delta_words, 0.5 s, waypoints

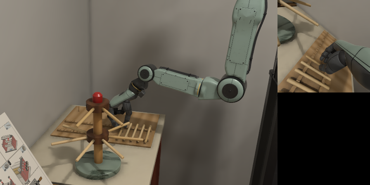R -56 658 1302, 7 100 -2, -98 7 17, 15, tips 19 39 149, 31 73 150, 8 74 150, -13 48 80. Camera 712, 1 36 93, 100 -3 0

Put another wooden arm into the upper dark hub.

R right 1 down 25 away 1 tipaway 0 open 1t500500500m500501500r500500500
